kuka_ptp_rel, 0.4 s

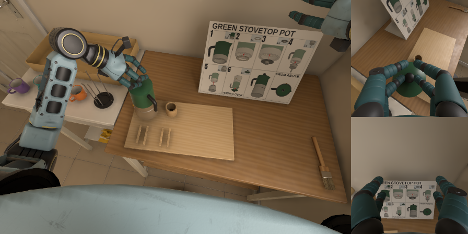R joints 92 79 -82 133 -146 60 -20, 559 -273 448, 94 -1 -34, 0 -100 0, 105, tips 19 -60 131, 19 61 131, -19 60 131, -19 -60 131. L joints 14 29 -3 115 63 -92 53, 483 178 233, 29 -57 -77, -89 -45 0, 8, tips 19 15 129, 19 -9 127, -19 -17 131, -19 17 131. Torso joints 842. Base. Head 8 62. Camera 118 9 673, 46 7 -88, 14 -99 0

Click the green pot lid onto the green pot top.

R: PTP_REL {A1 -0.01, A2 -0.21, A3 -0.01, A4 -0.20, A5 0.00, A6 0.03, A7 -0.03}
R: GRIP(104.7)
L: PTP_REL {A1 0.13, A2 -0.02, A3 -0.04, A4 -0.23, A5 0.01, A6 0.00, A7 -0.08}
L: GRIP(0.0)
L: SET_thumb({thumb_x 0.0, thumb_y -13.6, thumb_z -4.5})
L: SET_index({index_x 0.0, index_y 20.2, index_z -8.0})
L: SET_middle({middle_x 0.0, middle_y 19.5, middle_z -8.7})
L: SET_ring({ring_x 0.0, ring_y -18.7, ring_z -8.5})
